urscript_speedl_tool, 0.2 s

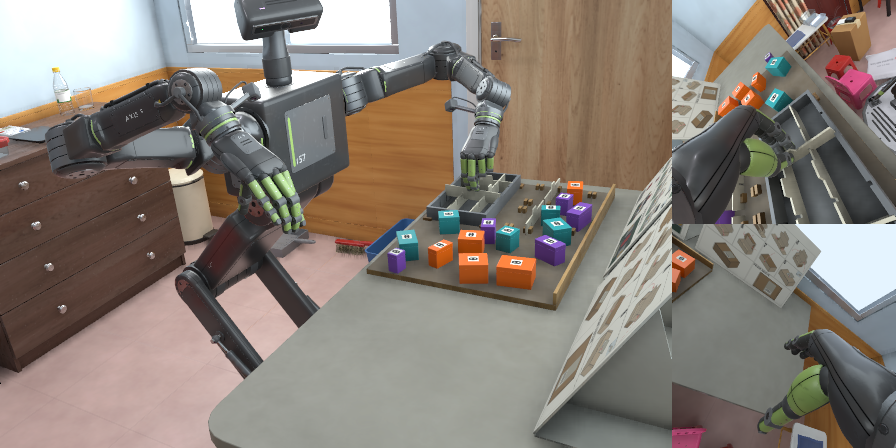R -145 407 964, 0 100 0, 80 0 -60, 96, tips 15 -12 123, 21 106 124, 4 106 125, -13 107 122, -28 104 102. L 268 590 1468, 0 100 -7, 52 6 86, 0, tips 14 -42 125, 23 -54 125, 5 -54 126, -10 -43 56, -22 -42 51. Camera 658, -4 41 91, 100 10 0

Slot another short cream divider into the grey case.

speedl(in_tool([0.000, -0.004, -0.001, 0.00, 0.00, 0.00]), a=5) # right
rq_move(0) # right
set_thumb([0.000, 0.000, 0.000]) # right
set_index([0.000, 0.000, 0.000]) # right
set_middle([0.000, 0.000, 0.000]) # right
set_ring([0.000, 0.000, 0.000]) # right
set_little([0.000, 0.000, 0.000]) # right
speedl(in_tool([0.004, 0.002, 0.036, 0.00, 0.00, 0.00]), a=5) # left
rq_move(254) # left
set_thumb([0.000, 0.000, 0.000]) # left
set_index([0.000, 0.000, 0.000]) # left
set_middle([0.000, 0.000, 0.000]) # left
set_ring([0.000, 0.000, 0.000]) # left
set_little([0.000, 0.000, 0.000]) # left
